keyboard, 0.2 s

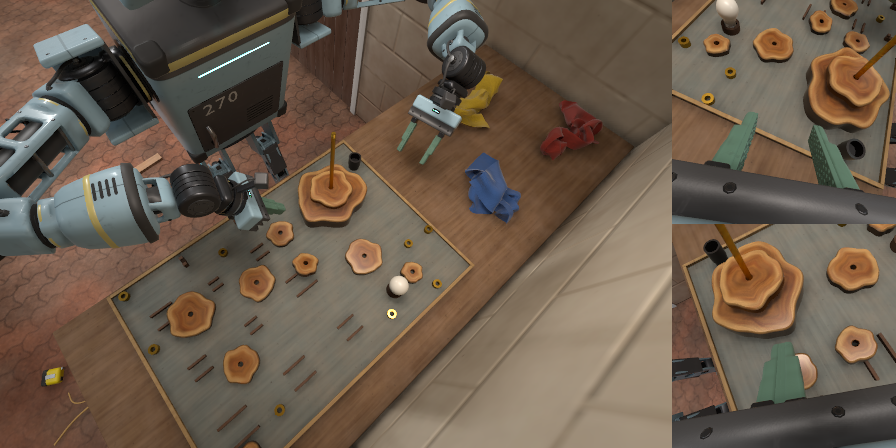R -105 644 324, 56 79 25, 42 -2 -91, 0. L 214 629 476, -41 71 -57, -81 0 59, 54. Base. Camera 794, 4 91 41, 100 -4 0

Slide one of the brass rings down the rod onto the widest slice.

R> a18 r20 s30 i1 l2 L> d6 f20 s42 e2
